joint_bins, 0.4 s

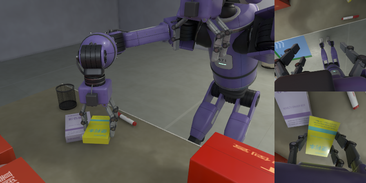R joints 102 53 -56 75 80 -98 6, 701 -150 80, 0 0 -100, -60 80 0, 83. L joints 149 69 -84 108 123 -97 73, 484 69 328, 0 0 -100, 0 -100 0, 128. Torso joints 383. Camera 1090 379 530, -66 -60 -44, -67 75 -1

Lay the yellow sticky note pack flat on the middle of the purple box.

115 159 136 128 134 130 47 147 128 128 128 128 128 128 128 255 128
